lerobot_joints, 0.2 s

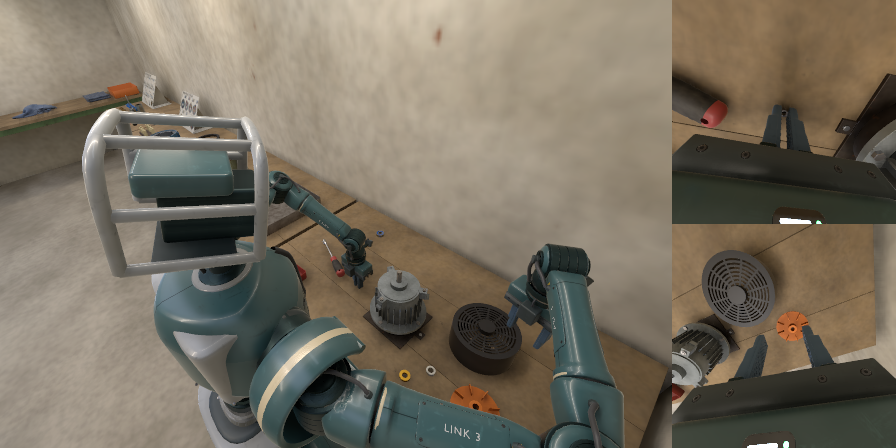R joints 89 63 -81 93 -89 98 -140, 476 -361 253, 0 1 -100, -16 -99 -1, 50. L joints 86 30 -122 93 -96 56 -114, 448 145 14, 1 -1 -100, 1 -100 1, 9. Torso joints 442. Base. Camera -29 -423 869, 46 64 -61, 76 -64 -10
{"right_j1.pos": 89.3, "right_j2.pos": 62.9, "right_j3.pos": -81.2, "right_j4.pos": 93.1, "right_j5.pos": -89.4, "right_j6.pos": 97.8, "right_j7.pos": -140.4, "right_grip.pos": 45, "left_j1.pos": 86.3, "left_j2.pos": 29.6, "left_j3.pos": -121.8, "left_j4.pos": 92.8, "left_j5.pos": -95.6, "left_j6.pos": 55.8, "left_j7.pos": -113.5, "left_grip.pos": 8, "t1.pos": 441.6, "forward.pos": 0.0, "left.pos": 0.0, "turn_left.pos": 0.0}

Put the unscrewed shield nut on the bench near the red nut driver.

{"right_j1.pos": 89.3, "right_j2.pos": 62.9, "right_j3.pos": -81.2, "right_j4.pos": 93.1, "right_j5.pos": -89.4, "right_j6.pos": 97.8, "right_j7.pos": -140.4, "right_grip.pos": 45, "left_j1.pos": 86.3, "left_j2.pos": 29.6, "left_j3.pos": -121.8, "left_j4.pos": 92.9, "left_j5.pos": -95.6, "left_j6.pos": 55.8, "left_j7.pos": -113.5, "left_grip.pos": 19, "t1.pos": 441.6, "forward.pos": -0.1, "left.pos": 0.0, "turn_left.pos": 0.0}
